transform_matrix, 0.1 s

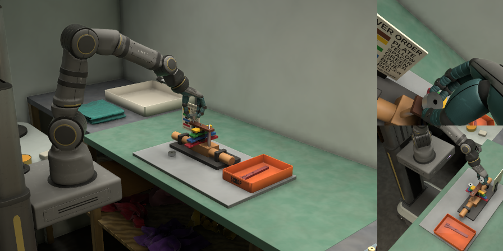R 511 -37 154, 0 0 -100, 97 -26 0, 20, tips 13 22 104, 20 55 106, 5 55 105. Base. Camera -522 -1301 711, 59 73 -34, 78 -63 -1
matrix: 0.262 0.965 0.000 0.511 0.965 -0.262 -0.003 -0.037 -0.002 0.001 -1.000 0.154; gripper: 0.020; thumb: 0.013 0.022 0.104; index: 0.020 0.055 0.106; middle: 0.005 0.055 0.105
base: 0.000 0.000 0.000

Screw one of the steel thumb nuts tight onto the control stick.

matrix: 0.262 0.965 0.000 0.511 0.965 -0.262 -0.003 -0.035 -0.003 0.001 -1.000 0.153; gripper: 0.006; thumb: 0.014 0.038 0.100; index: 0.019 0.046 0.103; middle: 0.005 0.049 0.103
